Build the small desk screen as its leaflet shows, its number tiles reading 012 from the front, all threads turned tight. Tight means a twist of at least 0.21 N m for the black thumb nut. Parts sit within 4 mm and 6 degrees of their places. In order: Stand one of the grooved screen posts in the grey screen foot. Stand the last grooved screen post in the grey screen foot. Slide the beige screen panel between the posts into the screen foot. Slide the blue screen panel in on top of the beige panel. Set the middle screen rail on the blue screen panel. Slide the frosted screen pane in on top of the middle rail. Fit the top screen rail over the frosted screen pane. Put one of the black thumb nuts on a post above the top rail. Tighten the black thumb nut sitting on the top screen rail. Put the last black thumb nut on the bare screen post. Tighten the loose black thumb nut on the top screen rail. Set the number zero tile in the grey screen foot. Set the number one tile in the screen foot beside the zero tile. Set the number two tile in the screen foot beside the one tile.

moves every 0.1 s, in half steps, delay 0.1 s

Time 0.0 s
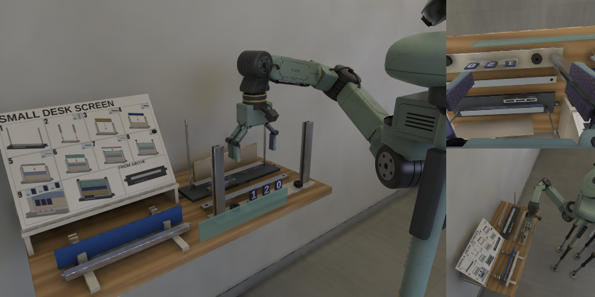C521 R519585454500600500415500447120e592545503

hold
R500494500
R500482500e500482500
R500470500e500468500
R500468500e501466502
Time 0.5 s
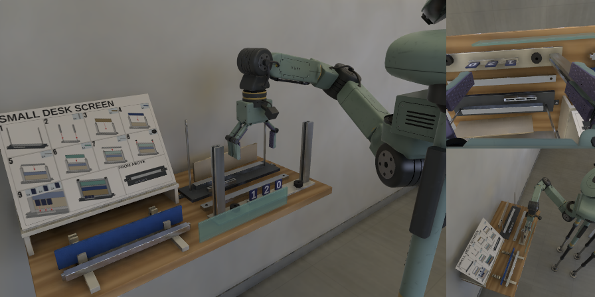C521 R519582455500600500415500447120e592544503

R500482500e500480500
R500494500
hold
hold
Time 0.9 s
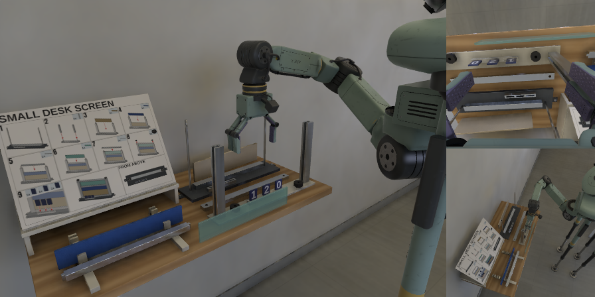C521 R519579454500600500415500447120e592539503

hold
R500498500500502500500
R500494500500508500500
R500486500500520500460
R500474500500538500460
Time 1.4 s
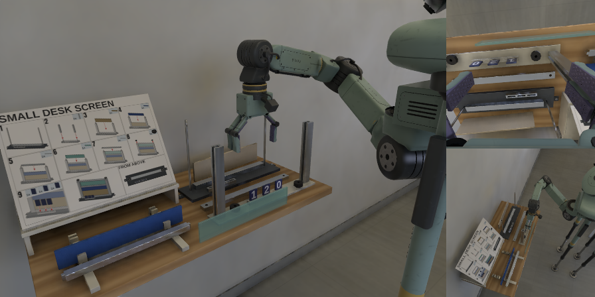C521 R519578454500600500413500450120e592538503

R500462500500556500460
R500452500500572500460e502472487
R500448500500580500460e493486492
R500452500500576500460e493488492
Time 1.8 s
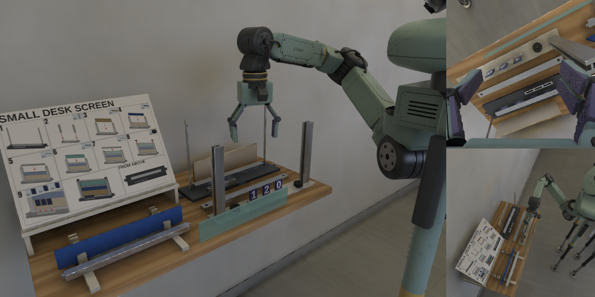C521 R519569454500600500400500491097e594532500

R500458500500566500500e501476485
R499468498500550500500e497486492
R500480500500532500500e490502501
R498492501500514500500e489510506
